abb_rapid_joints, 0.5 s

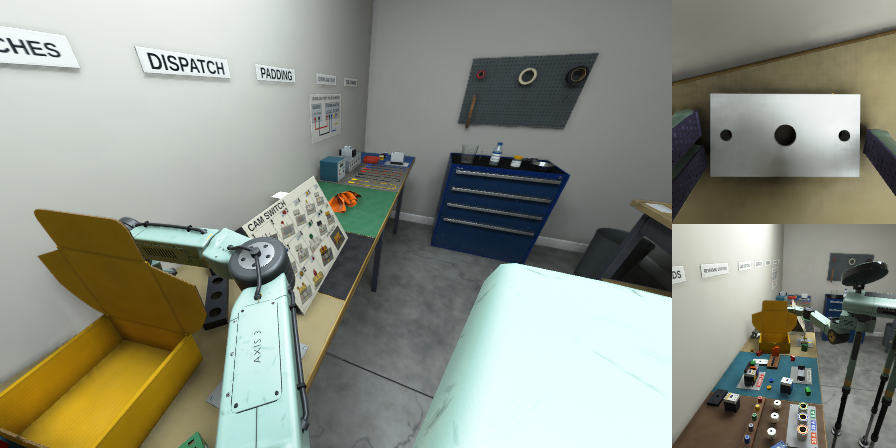R joints 43 101 -96 72 94 -69 25, 930 -71 19, 35 2 -94, 8 -100 0, 110. Torso joints 619. Base. Camera 215 -68 524, 57 -65 -50, -75 -66 0
MoveAbsJ [42.9,101.0,-95.8,71.6,93.5,-69.3,25.0], vmax, fine, tool0;
g_MoveTo 110.3;
Set_torso [619.4];
Set_base [0.0,0.0,0.0];

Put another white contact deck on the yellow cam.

MoveAbsJ [42.9,101.0,-95.8,71.5,93.4,-69.3,25.3], vmax, fine, tool0;
g_MoveTo 94.3;
